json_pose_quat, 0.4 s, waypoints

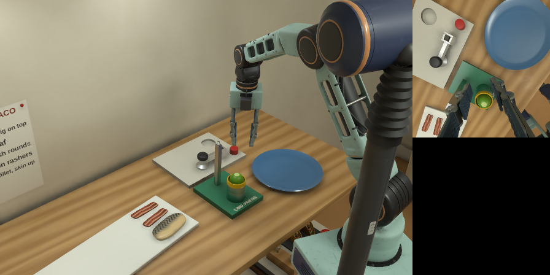R 536 114 186, 0 1 -100, -40 -92 0, 42. Base. Camera -643 655 1025, 79 -28 -54, -33 -94 1
{"arm": {"position": [0.536, 0.114, 0.186], "rotation": [0.003, -0.979, 0.204, 0.002], "gripper": 0.042}, "base": [0.000, 0.000, 0.000]}

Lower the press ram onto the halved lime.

{"arm": {"position": [0.626, 0.128, 0.183], "rotation": [0.001, -0.917, 0.399, 0.001], "gripper": 0.038}}
